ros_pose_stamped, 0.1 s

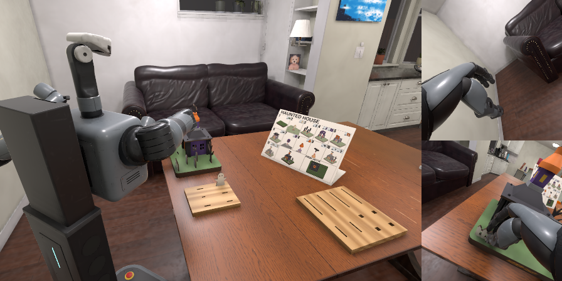R 615 147 63, 26 12 -96, 71 -69 11, 7, tips 16 36 124, 25 59 125, 6 58 125, -14 43 57. L 340 688 270, 21 29 -93, -62 -70 -36, 59, tips 17 -7 124, 27 -83 125, 6 -84 125, -13 -41 67. Base. Camera -397 -650 673, 81 42 -42, 46 -89 1
right_pose: {position: {x: 0.6153, y: 0.1468, z: 0.0634}, orientation: {x: -0.908, y: -0.393, z: -0.147, w: 0.003}}
right_gripper: {position: 0.0068}
right_thumb: {thumb_x: 0.0164, thumb_y: 0.0355, thumb_z: 0.1236}
right_index: {index_x: 0.0246, index_y: 0.0592, index_z: 0.1255}
right_middle: {middle_x: 0.0056, middle_y: 0.0585, middle_z: 0.1246}
right_ring: {ring_x: -0.0136, ring_y: 0.0429, ring_z: 0.0566}
left_pose: {position: {x: 0.3402, y: 0.6880, z: 0.2700}, orientation: {x: -0.920, y: 0.347, z: -0.047, w: 0.176}}
left_gripper: {position: 0.0592}
left_thumb: {thumb_x: 0.0172, thumb_y: -0.0074, thumb_z: 0.1236}
left_index: {index_x: 0.0268, index_y: -0.0825, index_z: 0.1248}
left_middle: {middle_x: 0.0056, middle_y: -0.0836, middle_z: 0.1246}
left_ring: {ring_x: -0.0131, ring_y: -0.0406, ring_z: 0.0665}
base: {forward: 0.0000, left: 0.0000, turn_left: 0.000}

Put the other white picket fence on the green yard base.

right_pose: {position: {x: 0.6154, y: 0.1470, z: 0.0763}, orientation: {x: -0.908, y: -0.393, z: -0.147, w: 0.003}}
right_gripper: {position: 0.0241}
right_thumb: {thumb_x: 0.0164, thumb_y: 0.0265, thumb_z: 0.1236}
right_index: {index_x: 0.0254, index_y: 0.0676, index_z: 0.1245}
right_middle: {middle_x: 0.0056, middle_y: 0.0672, middle_z: 0.1247}
right_ring: {ring_x: -0.0136, ring_y: 0.0422, ring_z: 0.0612}
left_pose: {position: {x: 0.3688, y: 0.6530, z: 0.2687}, orientation: {x: -0.888, y: 0.423, z: -0.058, w: 0.174}}
left_gripper: {position: 0.0417}
left_thumb: {thumb_x: 0.0172, thumb_y: -0.0184, thumb_z: 0.1236}
left_index: {index_x: 0.0268, index_y: -0.0775, index_z: 0.1248}
left_middle: {middle_x: 0.0056, middle_y: -0.0736, middle_z: 0.1246}
left_ring: {ring_x: -0.0129, ring_y: -0.0406, ring_z: 0.0664}
